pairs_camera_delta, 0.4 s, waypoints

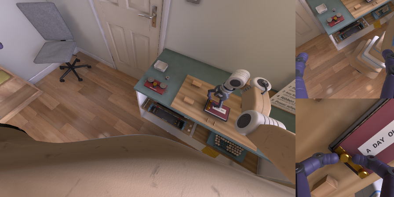R 415 20 683, 0 47 89, 24 86 -45, 20, tips 0 -18 130, 0 19 130. L -300 -59 194, 56 7 83, 48 79 -39, 126, tips 0 75 146, 0 -74 147. Base. Head 8 62. Camera 669, 0 -46 -89

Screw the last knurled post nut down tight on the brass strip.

R: position x=+0 y=+1 z=+2 rotation rx=+0.0 ry=-0.8 rz=-1.4 grip=-7 thumb thumb_x=+0 thumb_y=+1 thumb_z=+0 index index_x=+0 index_y=-7 index_z=+0 | base forward=+0 left=+0 turn_left=+0.0
